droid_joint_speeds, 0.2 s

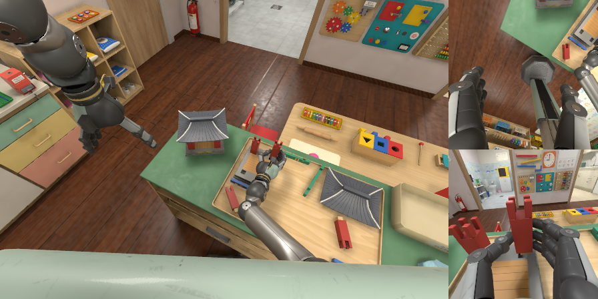R joints 6 1 -38 63 60 -3 112, 610 -204 101, 89 -42 -17, -43 -90 -1, 26, tips 0 -23 144, 23 21 146, 0 21 146, -23 21 146. L joints -28 133 38 132 -64 27 -107, 404 270 443, 0 0 -100, 0 -100 0, 126, tips 0 76 145, 23 -74 147, 0 -74 147, -23 -74 147. Torso joints 877. Base. Head 2 55. Camera 126 4 832, 56 2 -83, 4 -100 0

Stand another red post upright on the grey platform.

[0.04, -0.05, 0.01, -0.12, 0.01, 0.08, 0.05, 0.91, 0.000, 0.000, 0.000, 0.000, 0.000, 0.000, 0.000, 0.000, 0.000, 0.000, 0.000, 0.000, 0.00, 0.00, 0.00, 0.00, 0.00, 0.00, 0.00, 0.00, 0.000, 0.000, 0.000, 0.000, 0.000, 0.000, 0.000, 0.000, 0.000, 0.000, 0.000, 0.000, 0.000, 0.000, 0.000, 0.00, 0.00, 0.00]
